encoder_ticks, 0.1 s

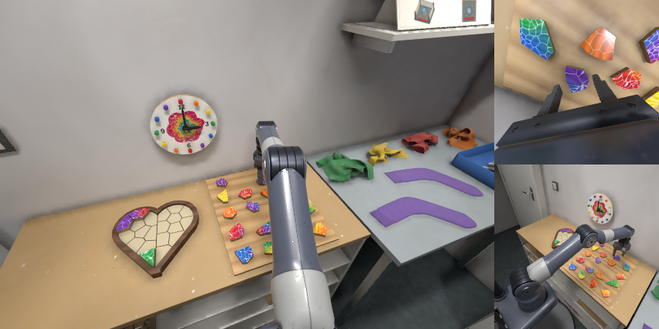R joints 17 72 28 0 80 118, 694 -191 57, -1 0 -100, -70 71 1, 61. Torso joints 472. Base. Camera 23 124 710, 73 -26 -63, -34 -94 0
2239,2865,2369,2048,2962,3396,61,472,0,0,2048

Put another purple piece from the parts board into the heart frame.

2238,2867,2369,2048,2961,3391,61,472,0,0,2048
